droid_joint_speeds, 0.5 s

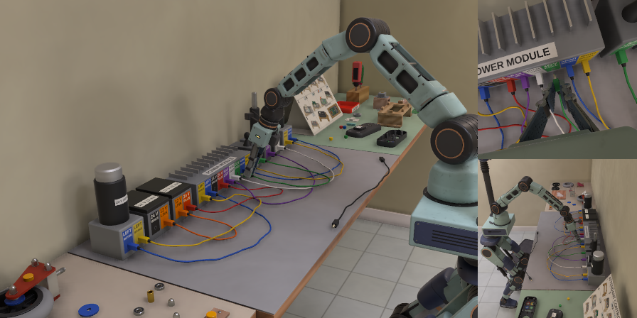R joints 20 46 10 85 -3 28 -13, 690 -133 52, 38 0 -92, 2 -100 1, 12. Torso joints 308. Base. Camera -121 1290 661, 49 -81 -33, -86 -50 -3

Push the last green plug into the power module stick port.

[-0.03, 0.07, -0.01, -0.13, 0.00, 0.07, 0.01, 1.00, 0.000, 0.000, 0.000, 0.000]
